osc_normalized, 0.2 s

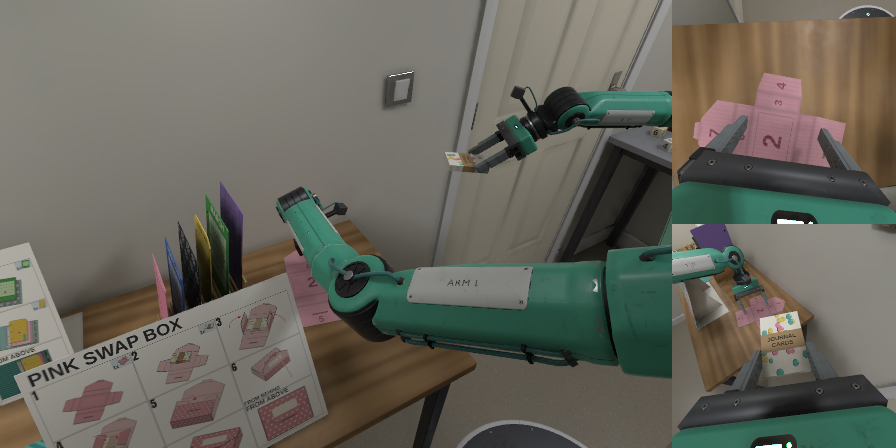R 513 -235 304, 61 50 -62, 64 -77 0, 63. L 709 99 66, -17 -24 -96, -82 58 0, 104. Base. Camera 203 619 781, 52 -58 -62, -75 -67 -1

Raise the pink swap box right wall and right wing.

[0.000, 0.000, 0.000, 0.000, 0.000, 0.000, 0.10, -0.024, -0.074, -0.088, 0.080, -0.059, -0.001, -0.89, 0.000, 0.000, 0.000]
